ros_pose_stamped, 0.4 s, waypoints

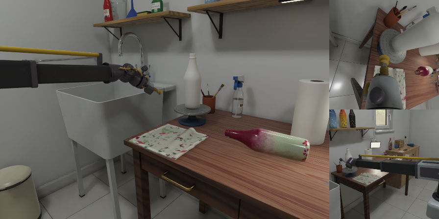R 82 1109 154, 29 78 -56, 68 24 69, 40. Camera 766 403 366, -65 70 -29, 74 68 -3
pose: {position: {x: 0.0823, y: 1.1091, z: 0.1541}, orientation: {x: -0.401, y: -0.786, z: -0.468, w: 0.056}}
gripper: {position: 0.0400}

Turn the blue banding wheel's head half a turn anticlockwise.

pose: {position: {x: 0.0926, y: 1.1735, z: 0.1360}, orientation: {x: -0.397, y: -0.784, z: -0.474, w: 0.052}}
